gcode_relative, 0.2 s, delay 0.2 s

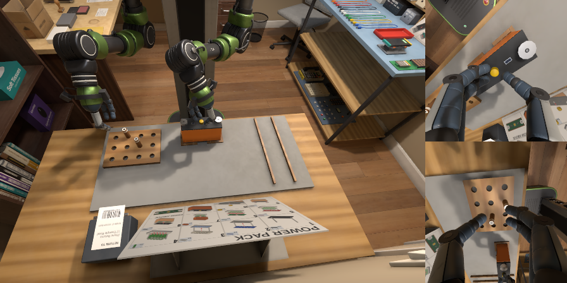R 449 -321 164, 0 0 -100, -100 -1 0, 32, tips 0 -25 146, 12 24 147, -12 24 146. L 443 1 131, 0 0 -100, 71 71 0, 21, tips 0 20 146, 12 -19 147, -12 -18 147. Base. Camera 904 -34 688, -54 9 -84, 12 99 3

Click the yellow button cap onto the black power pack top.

T1 G91 G1 X0.0 Y0.0 Z0.0 A0.0 B0.0 C0.0 S32.7
T2 G91 G1 X0.0 Y0.1 Z-1.6 A0.0 B0.0 C0.0 S21.5
